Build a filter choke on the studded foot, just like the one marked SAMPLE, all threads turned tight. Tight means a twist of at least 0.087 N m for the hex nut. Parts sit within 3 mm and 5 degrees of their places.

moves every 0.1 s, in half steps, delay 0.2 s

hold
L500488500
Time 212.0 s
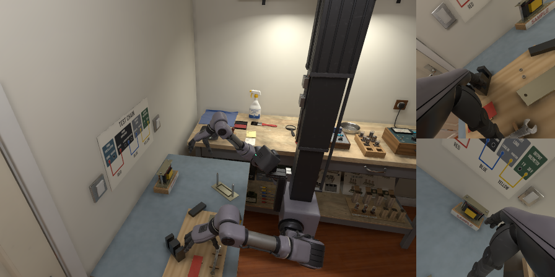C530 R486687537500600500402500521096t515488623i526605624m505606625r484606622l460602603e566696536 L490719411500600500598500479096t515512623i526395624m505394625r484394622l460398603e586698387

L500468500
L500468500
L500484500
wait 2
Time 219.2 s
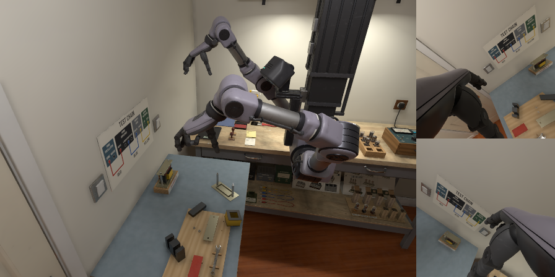C530 R486574537499600500402499521096t515488623i526605624m505606625r484606622l460602603e565586537 L490600412500600500598500479096t515512623i526395624m505394625r489460566l473462559e585583390

R497452499e500454500 L500454500e500454500
R497452499e500454500 L500454500e500454500
R497448499e502452499 L500450500e499452503
R498448501e503452501 L500450500e501452502
R498452501e500454500 L500454500e500454500
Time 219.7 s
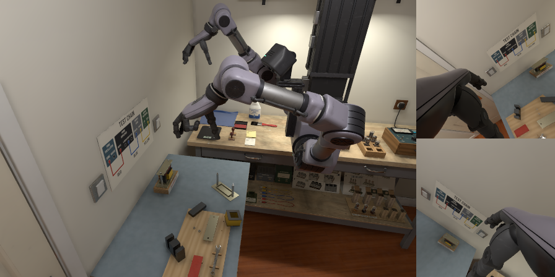C530 R486562537499600500402499521096t515488623i526605624m505606625r484606622l460602603e565573537 L490588412500600500598500479096t515512623i526395624m505394625r489460566l473462559e585571390

R498450501e500454500 L500452500e500454500
R499448498e500454500 L500452500e500454500
R499450498e502454499 L500454500e500454500
R497450499e502454499 L500452500e500454500
R497452499e500454500 L500452500e500454500
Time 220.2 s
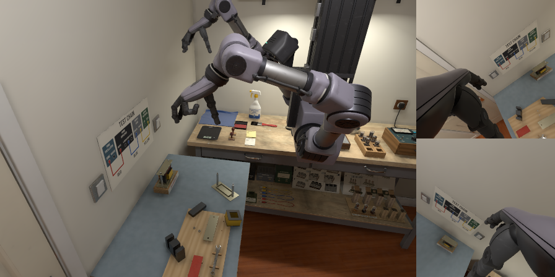C530 R486549537499600500402499521096t515488623i526605624m505606625r484606622l460602603e565561537 L490575412500600500598500479096t515512623i526395624m505394625r489460566l473462559e585558390

R497450499e500454500 L500452500e500454500
R497452499e500454500 L500454500e500454500
R498456501e502454499 L500460500e501456497
R498466501e514444496 L500468500e503462494
R500474500e514456496 L500476500e502472496
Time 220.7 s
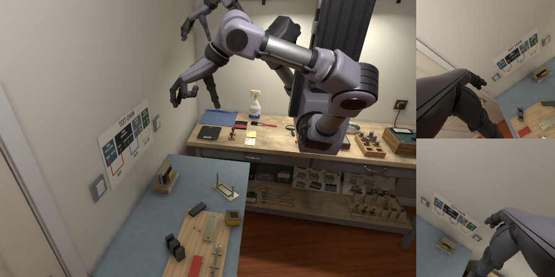C530 R486537537499600500402499521096t515488623i526605624m505606625r484606622l460602603e565548537 L490563411500600500598500479096t515512623i526395624m505394625r489460566l473462559e585546390

R502482499e506476499 L500482500e500482500
Re500494500
R500498500
hold
hold
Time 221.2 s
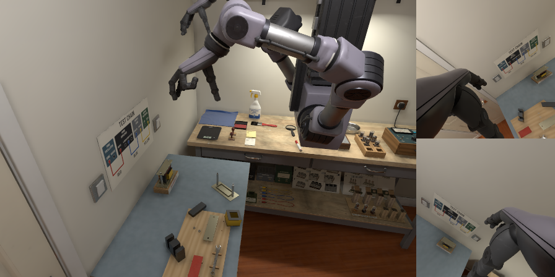C530 R486533537500600500402500521096t515488623i526605624m505606625r484606622l460602603e566542536 L490560411500600500598500479096t515512623i526395624m505394625r489460566l473462559e585542389

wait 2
L500500500501502502500
L496504500504504502500
L491508501506506506500
L485514502510510508500
L482516501512512509500
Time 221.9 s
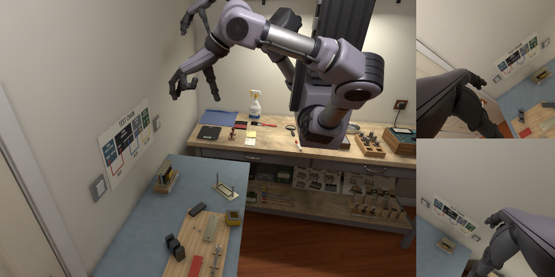C530 R486533537500600500402500521096t515488623i526605624m505606625r484606622l460602603e566543536 L489560412499600502597502477096t515512623i526395624m505394625r489460566l473462559e585543388

L477520504514516512500
L474522506517518518500
L471524506521518520500
L469524507525518522500
L467524508526516524500
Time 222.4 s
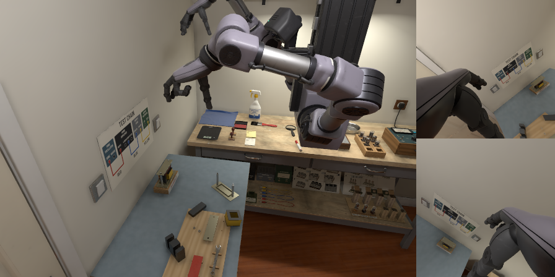C530 R486533537500600500402500521096t515488623i526605624m505606625r484606622l460602603e566543536 L483565413488598515592517465096t515512623i526395624m505394625r489460566l473462559e583553379

L467524510528516528500
L464522510533514532500
L462522511534510534500
L461522509536506534500
Re506494499 L460520507539502535500
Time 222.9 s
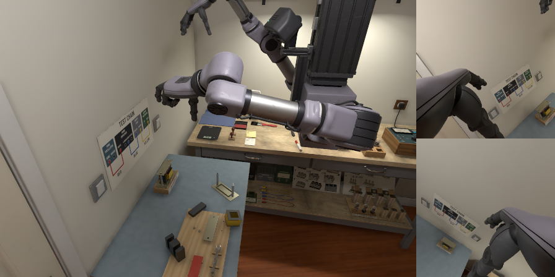C530 R486533537500600500402500521096t515488623i526605624m505606625r484606622l460602603e566543536 L474571417469585542579547461096t515512623i526395624m505394625r489460566l473462559e578574368

L461520505541498534500
L462522502541492529500
L462526499541488527500
L463532496542484524500
L463538496542480517500
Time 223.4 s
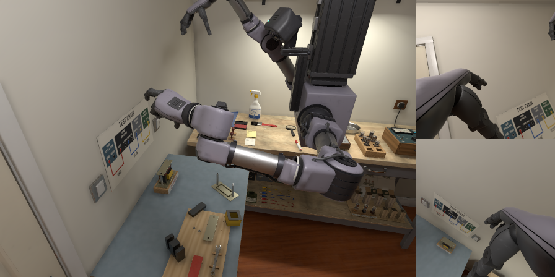C530 R486533537500600500402500521096t515488623i526605624m505606625r484606622l460602603e567542536 L463575419448554566561578485096t515512623i526395624m505394625r489460566l473462559e572604364

L462546499542476512500
L464556502540476504500
L467564508538478498500
L470572516536478490500
L472578528533480485500
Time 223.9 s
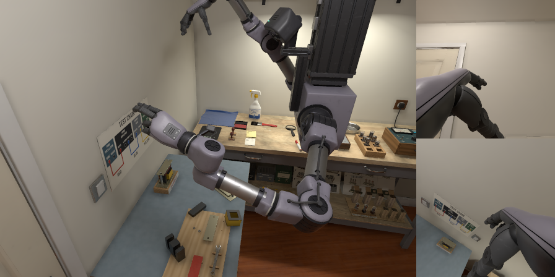C530 R486533537500600500402500521096t515488623i526605624m505606625r484606622l460602603e567542536 L452586419430522568551582526096t515512623i526395624m505394625r489460566l473462559e564638373

L475584540529486478500
L480588553526490473500
L480598549516486468500
L471624529501478458500
L466650509486472448500
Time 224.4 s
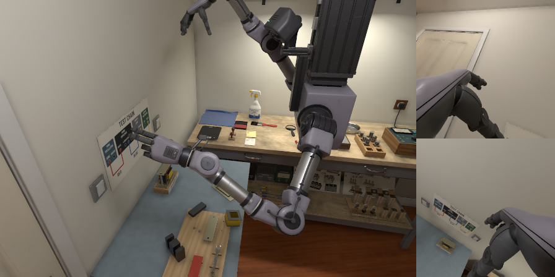C530 R486533537500600500402500521096t515488623i526605624m505606625r484606622l460602603e567542536 L446607428424517563558562553096t515512623i526395624m505394625r489460566l473462559e559665396

L472666500475472443500
L486662496472476440500
L501656486470478437500
L513638471469480439500
L525626464470482441500
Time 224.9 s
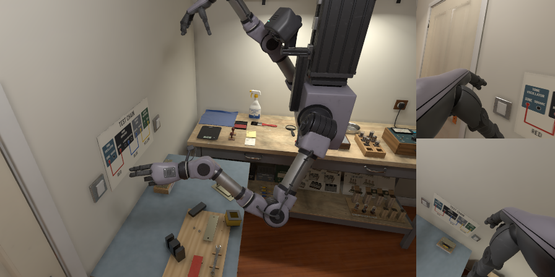C530 R486533537500600500402500521096t515488623i526605624m505606625r484606622l460602603e567542536 L441653428434566535570538560096t515512623i526395624m505394625r489460566l473462559e557677418

L535614465471486443500
L541596471475490445500
L542580477480492451500
L544568483483492456500
L541554487485494463500
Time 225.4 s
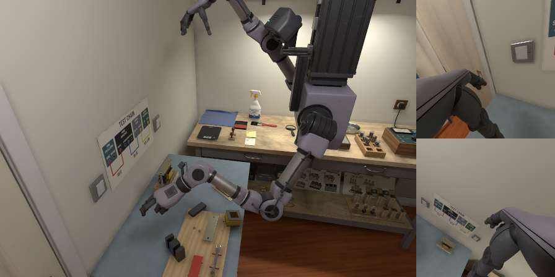C530 R486533537500600500402500521096t515488623i526605624m505606625r484606622l460602603e567542536 L450680420468594512577518562096t515512623i526395624m505394625r489460566l473462559e556679425

L534542491488496468500
L529530494492498475500
L521522497496500481500
L515514498497500488500
L506506499
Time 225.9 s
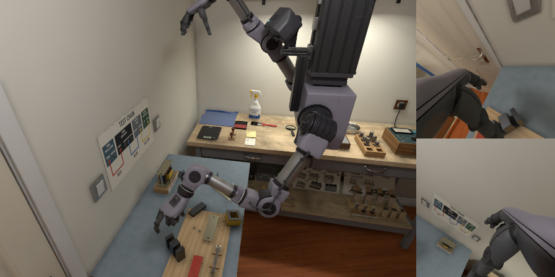C530 R486533537500600500402500521096t515488623i526605624m505606625r484606622l460602603e567542536 L461693417497600501577501564096t515512623i526395624m505394625r489460566l473462559e555679429

hold
hold
L500504500
L500520500499500498500t500497501i500503501m500504500
L500542500t500493501i499507501m500507500
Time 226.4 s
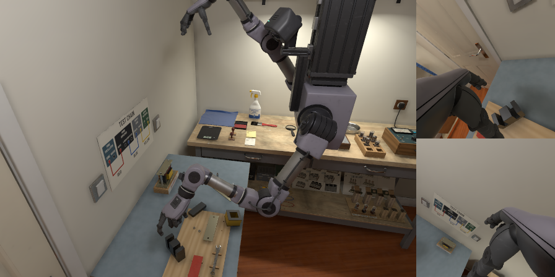C530 R486533537500600500402500521096t515488623i526605624m505606625r484606622l460602603e567542536 L462694417500600500577500564096t515512623i526395624m505394625r489460566l473462559e555680429

L500558500t500490501i499510501m500510500
L500568500t500489501i499510500m500511500
L500564500t500489500i499510500m500511500
L500556500t500489500i499510500m500511500
L500542500t500490500i499510500m500506500
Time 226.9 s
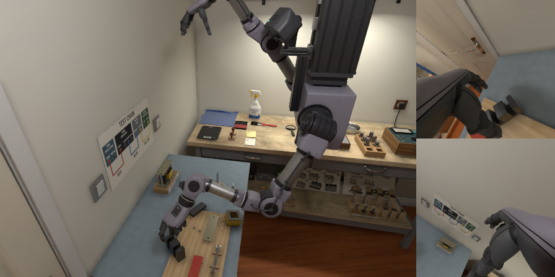C530 R486533537500600500402500521096t515488623i526605624m505606625r484606622l460602603e567542536 L462708417501600500577499564076t515499625i525408626m505408625r489460566l473462559e559682431

L500532500t500490500i500505500m500506500r500500499l500500499
L500518500t499500500i500499500m500501500r500501500l500500501
L500506500t500499500i500501500m500503500l500500501
Lt500490499i499507499m500506499r500500499l500500499
Lt502475496i499514499m500512498r500500497l500500497
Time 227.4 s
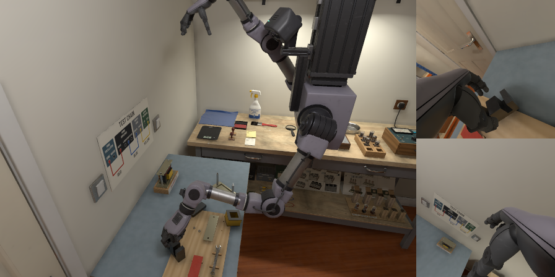C530 R486533537500600500402500521096t515488623i526605624m505606625r484606622l460602603e567542536 L462715417501600500577500564060t515490625i524415626m505415625r489460566l473462560e561683431

Lt500501500i500499500m500501500r500499500l500500499
Li500495501m500496501r500500501l500500501
Li501493500m500494501r500500502
hold
hold
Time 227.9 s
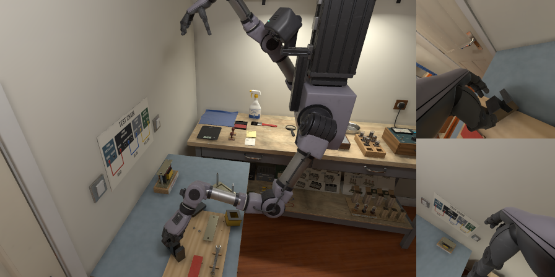C530 R486533537500600500402500521096t515488623i526605624m505606625r484606622l460602603e567542536 L462715417500600500577500564055t515488625i524418625m505418625r489460566l473462559e561683431

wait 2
L496512498
L494524497
L496536498
L497540499
L500536500498500501500
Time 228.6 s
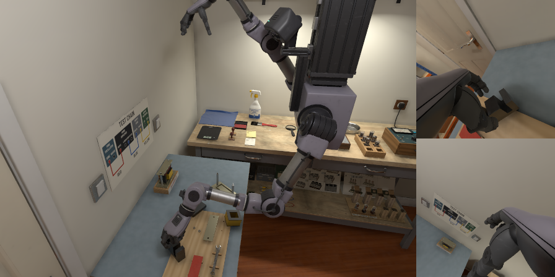C530 R486533537500600500402500521096t515488623i526605624m505606625r484606622l460602603e567542536 L461718416500600500577500564056t515489625i524418625m505418625r489460566l473462559e561683432

L500524500
hold
hold
hold
L500500500t500496500i500504500m500503500
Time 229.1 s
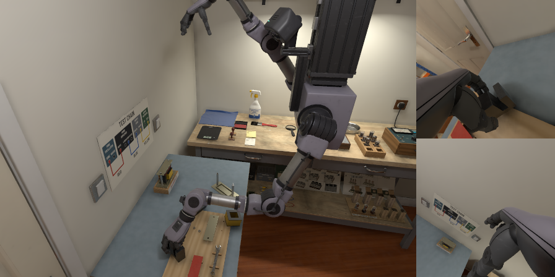C530 R486533537500600500402500521096t515488623i526605624m505606625r484606622l460602603e567542536 L461725416500600499577500564056t515489625i524418625m505418625r489460566l473462559e562683433

Lt500494500i500505500m500505500
Li500505500
Lt500495500i500505500m500505500
Lt500496500i500504500m500505500
Lt500496500i500504500m500505500
Lt500496500i500504500m500505500
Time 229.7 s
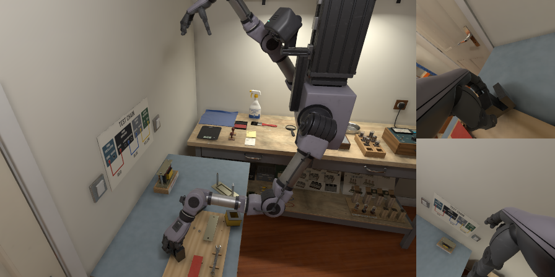C530 R486533537500600500402500521096t515488623i526605624m505606625r484606622l460602603e567542536 L461725416500600499577500564043t515482625i523424625m505424625r489460566l473462559e562683433

Lt500496500i500504500m500505500
Lt500495500i500504500m500499500
Lt500495500i500499500m500499500
Lt500494499i500503500m500504499
Lt502479493i499511497m500513496r500500498l500500498
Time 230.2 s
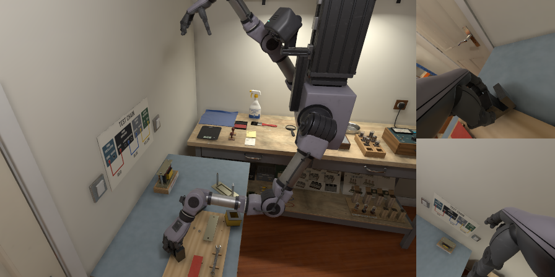C530 R486533537500600500402500521096t515488623i526605624m505606625r484606622l460602603e567542536 L461725416500600499577500564034t515476625i523427625m505427625r489460566l473462559e562683433

Lt504465486i498520494m500520493r500500497
Lt505461483i498522493m500521492l500500497
L500498500t505461483m500521492r500500497
L500492500r500500497l500500498
L500482500l500500498
L500466500i498522493r500500497l500500498
L496450498
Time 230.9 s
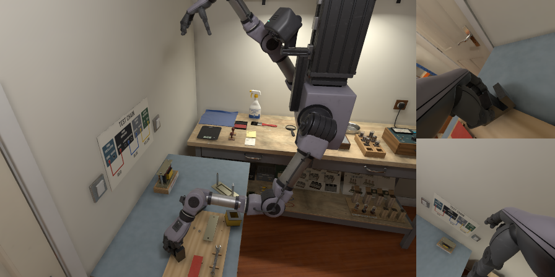C530 R486533537500600500402500521096t515488623i526605624m505606625r484606622l460602603e567542536 L462724416501600499577500564030t515474624i523430625m505430625r489460561l473462555e562684433

L492442498r500499497l500499498
L495454499
L496466500
Lr500499498l500499498
hold
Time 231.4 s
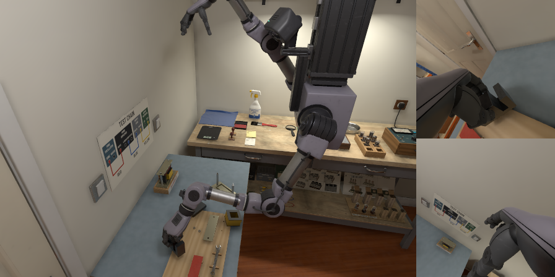C530 R486533537500600500402500521096t515488623i526605624m505606625r484606622l460602603e567542536 L461716416500600499577500564030t515474624i523430625m505430625r488459557l473461553e560683432

L499492498
B497499497
B489497486
B477495471
B465492457
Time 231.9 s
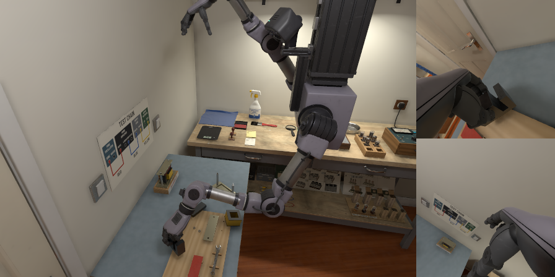C530 R488533539500600500403500523096t515488623i526605624m505606625r484606622l460602603e569542537 L461715418500600499578500563030t515474624i523430625m505430625r488458556l472461551e561683432

B454490444
B446489434
B440488427
B438488425
B438488425
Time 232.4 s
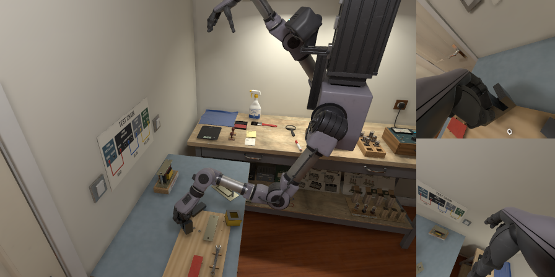C530 R524533564500600500409500542096t515488623i526605624m505606625r484606622l460602603e602542545 L473715451500600499589500545030t515474624i523430625m505430625r488458556l472461551e573683444

B443489430
B449490437
B457492447
B467493460
B479495474
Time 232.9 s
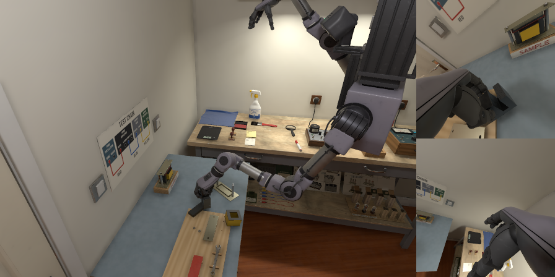C530 R572533583500600500422500563096t515488623i526605624m505606625r484606622l460602603e644542545 L496715486500600499597500522030t515474624i523430625m505430626r488458556l472461551e591683455

B491498489
hold
hold
hold
hold
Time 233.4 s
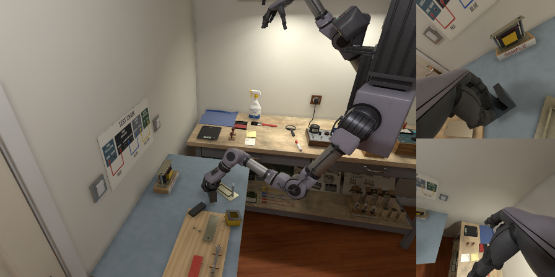C530 R581533584500600500425500567096t515488623i526605624m505606625r484606622l460602603e651542544 L500715491500600499598500518030t515474624i523430625m505430625r488458556l472461551e594683456

hold
L505468509500488500500
L514446520500476500500
L528436539501470502500
L540442553500464500500
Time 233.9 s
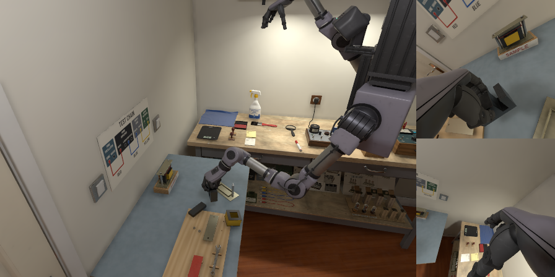C530 R581533584500600500425500567096t515488623i526605624m505606625r484606622l460602603e651542544 L502711493500600499597500526030t515474624i523430625m505430626r488458556l472461551e594682459

L549452559499462498500
L548454562500464500500
L547460560500466500500
L544470555500468500500
L532488539499476498500
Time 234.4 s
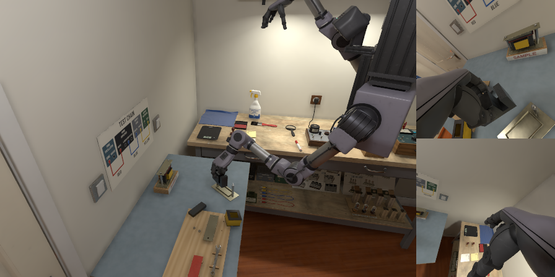C530 R581533584500600500425500567096t515488623i526605624m505606625r484606622l460602603e651542544 L514700507500600500584500555030t515474624i523430625m505430626r488458556l472461551e600680480

L521500527499486498500
L510502513
L500494504500498500500
hold
hold
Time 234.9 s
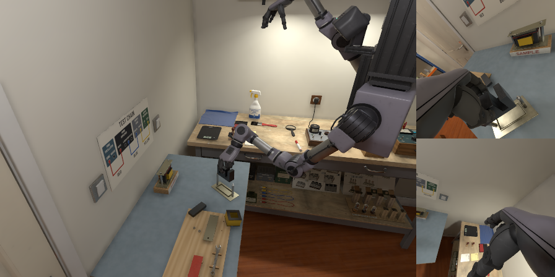C530 R581533584500600500425500567096t515488623i526605624m505606625r484606622l460602603e651542544 L519700513501600499576500565030t515474624i523430625m505430626r488458556l472461551e603678487

L498492501
hold
hold
hold
hold
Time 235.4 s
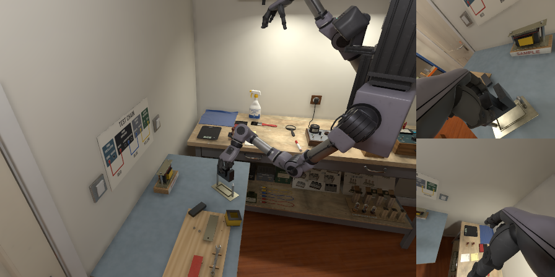C530 R581533584500600500425500567096t515488623i526605624m505606625r484606622l460602603e651542544 L519700513501600499576500564030t515474624i523430625m505430626r488458556l472461551e603678487

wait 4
L496490500
hold
L496490500
Lm500521490r500499500l500499500
hold
L498492501
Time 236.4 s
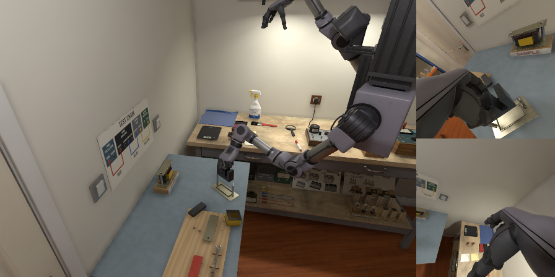C530 R581533584500600500425500567096t515488623i526605624m505606625r484606622l460602603e651542544 L519700513501600499576500564030t515474624i523430625m505430626r488458556l472461551e602678487

L496502500
L496516500
L497526499
L500532500
L498534501
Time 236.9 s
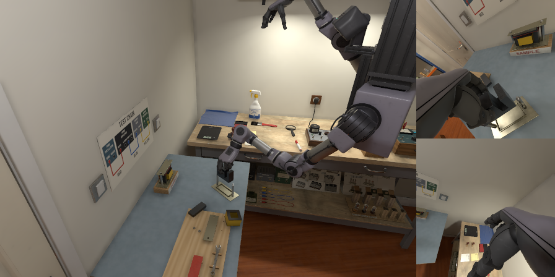C530 R581533584500600500425500567096t515488623i526605624m505606625r484606622l460602603e651542544 L519704513501600499576500564030t515475624i523430625m505430625r488457556l472460551e603678486

L498536501
L498536501
L498534501
L497530499
L497524499
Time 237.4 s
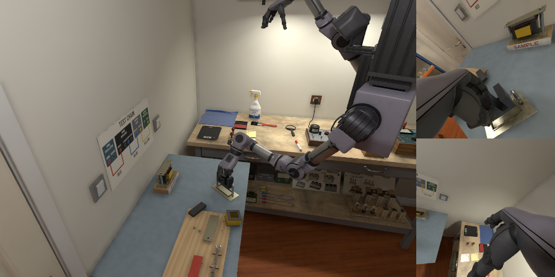C530 R581533584500600500425500567096t515488623i526605624m505606625r484606622l460602603e651542544 L519716513501600499576500564030t515475624i523430625m505430625r488457556l472460551e605680484

L498518501
L498510501
L498502501
hold
hold
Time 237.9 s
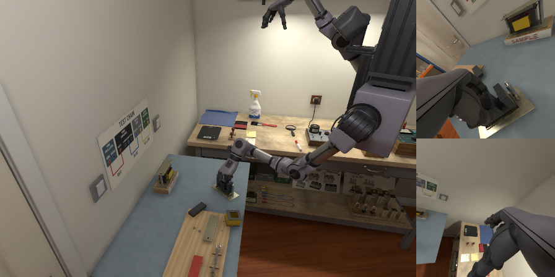C530 R581533584500600500425500567096t515488623i526605624m505606625r484606622l460602603e651542544 L519722513501600499576500564030t515475624i523430625m505430625r488457556l472460551e605680484

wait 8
L497494499
L498498501501500502500
L498502501
L498502501
L497500499
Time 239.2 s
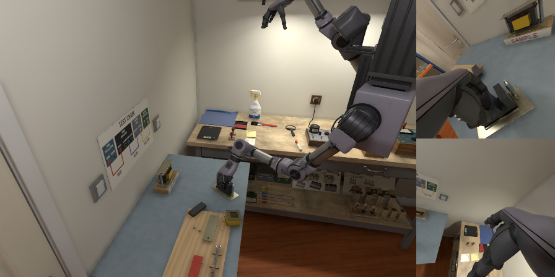C530 R581533584500600500425500567096t515488623i526605624m505606625r484606622l460602603e651542544 L519724513500600500576500564030t515475624i523430625m505430625r488457556l472460551e606681483

L497496499
L498496501
L497496502
L498496501
L498494501
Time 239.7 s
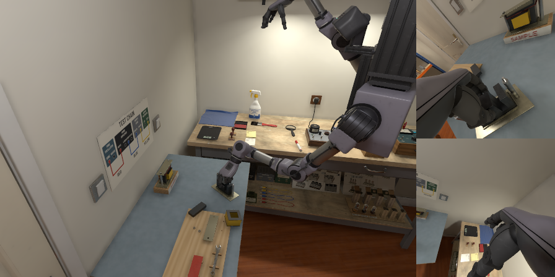C530 R581533584500600500425500567096t515488623i526605624m505606625r484606622l460602603e651542544 L519725513500600500576500564030t515475624i523430625m505430625r488457556l472460551e606681483

L498496501
L498498501
hold
hold
L498492501
hold
hold
hold
L498492501
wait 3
L498500501t504471490i499515496m500515494
L497502499t501491498i500504499m500505499
L497504499t500501500i500499500m500499500
hold
Li500499500m500499500
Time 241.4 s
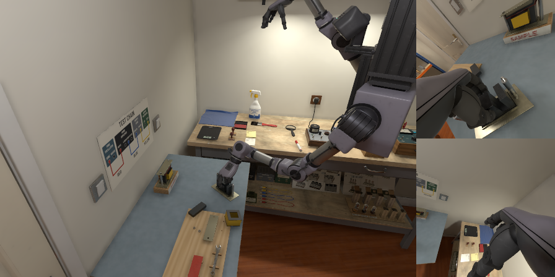C530 R581533584500600500425500567096t515488623i526605624m505606625r484606622l460602603e651542544 L519726513500600500576500564031t515476625i523430625m505430625r488457556l472460551e606681483

Lt501499500i500499500m500499500
Lt501502500i500496500m500496500
Lt501507499i501493500m500493500r500501503l500501503
Lt501511499i501490500m500491500r500501505l501502505
Lt500511499i501489500m500489500r500501505l501502506
Lt500510500i501488500m500489500r500501506l500501505
